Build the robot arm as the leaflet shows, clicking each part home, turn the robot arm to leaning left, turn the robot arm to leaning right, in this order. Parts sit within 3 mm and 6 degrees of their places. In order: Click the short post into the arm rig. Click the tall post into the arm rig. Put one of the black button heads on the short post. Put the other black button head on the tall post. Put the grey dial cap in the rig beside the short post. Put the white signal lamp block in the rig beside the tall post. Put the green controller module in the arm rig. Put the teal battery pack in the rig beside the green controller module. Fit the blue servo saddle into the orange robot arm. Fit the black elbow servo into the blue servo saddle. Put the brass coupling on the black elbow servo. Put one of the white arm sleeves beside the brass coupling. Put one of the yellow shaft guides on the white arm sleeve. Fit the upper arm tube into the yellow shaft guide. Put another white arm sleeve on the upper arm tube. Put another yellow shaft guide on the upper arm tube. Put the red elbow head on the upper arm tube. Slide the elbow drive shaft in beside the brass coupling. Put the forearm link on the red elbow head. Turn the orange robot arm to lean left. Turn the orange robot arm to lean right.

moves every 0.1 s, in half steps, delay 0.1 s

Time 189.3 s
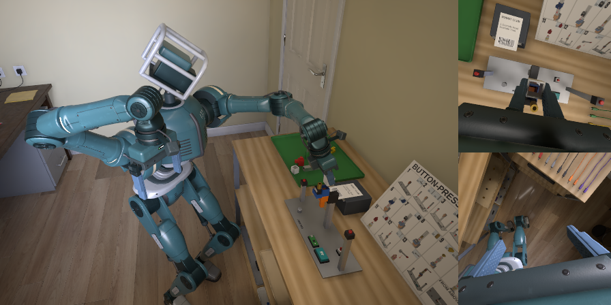C534 R456624400500600500443500418110e386591418 L583670454535594505518498402026e550630524

L482516497
L494508499
hold
hold
hold
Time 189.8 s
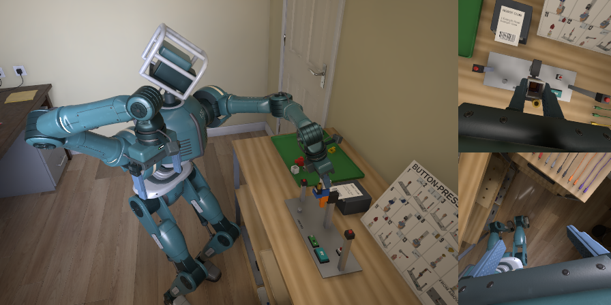C534 R456624400500600500443500418110e386591418 L580673453534594506519499402026e550631524

L500504500
L500508500
L502514500
L502520500
L502528500
L502532500
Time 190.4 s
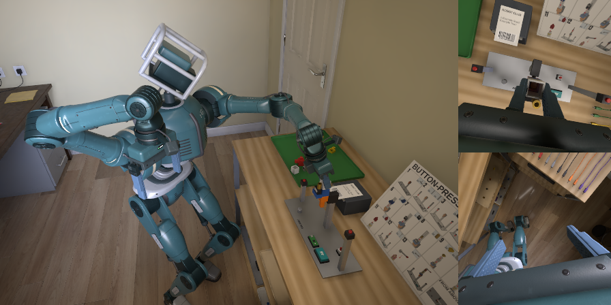C534 R456623400500600500443500418110e386591418 L580674453535593505519498402026e550632524

L502532500
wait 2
L502518500
L502506500
L500502500
L500500500
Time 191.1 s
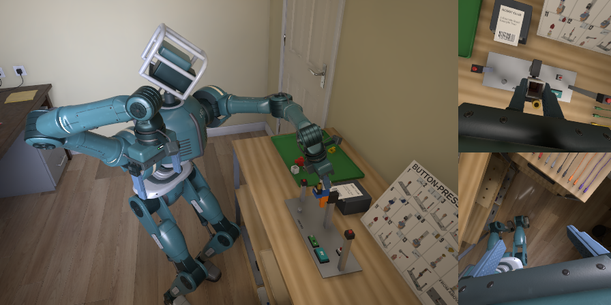C534 R456624400500600500443500418110e386591418 L580674453534594506519499402026e550632524

L500498500
hold
hold
L500498500502500500510
hold
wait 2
